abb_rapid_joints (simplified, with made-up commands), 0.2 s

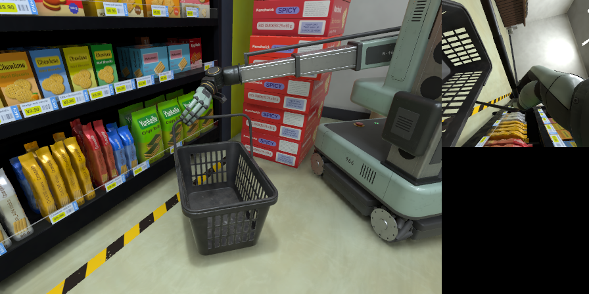R joints -74 81 192 187 -109 68 42, 108 869 388, -22 70 -68, -96 -2 29, 1, tips 15 39 125, 21 53 126, 4 56 126, -12 54 122. Torso joints 123. Camera -718 933 707, 87 -19 -46, -22 -98 0
MoveAbsJ [-74.1,80.6,191.5,187.1,-109.4,67.6,41.7], v10, fine, tool0;
g_MoveTo 0.7;
Set_thumb [15.5,38.7,124.9];
Set_index [20.9,53.3,126.1];
Set_middle [3.9,55.5,125.9];
Set_ring [-12.3,53.6,121.8];
Set_torso [122.9];

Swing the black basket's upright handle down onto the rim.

MoveAbsJ [-70.4,78.8,202.2,197.8,-109.0,70.4,38.7], v300, fine, tool0;
g_MoveTo 0.0;
Set_thumb [15.5,41.7,123.9];
Set_index [20.9,50.5,125.9];
Set_middle [3.8,54.5,124.9];
Set_ring [-12.2,48.6,121.8];
